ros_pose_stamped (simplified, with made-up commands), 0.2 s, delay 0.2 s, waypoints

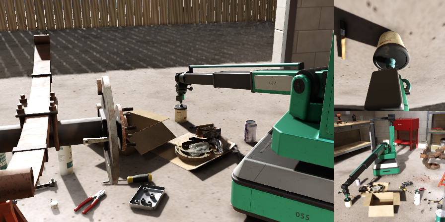R 948 -575 90, 0 0 -100, 100 6 0, 0. Camera -206 1468 916, 49 -80 -34, -85 -52 -1
pose: {position: {x: 0.9481, y: -0.5753, z: 0.0900}, orientation: {x: 0.686, y: 0.727, z: 0.000, w: 0.000}}
gripper: {position: 0.0000}

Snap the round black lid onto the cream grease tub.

pose: {position: {x: 0.9485, y: -0.5750, z: 0.0646}, orientation: {x: 0.690, y: 0.724, z: 0.000, w: -0.002}}
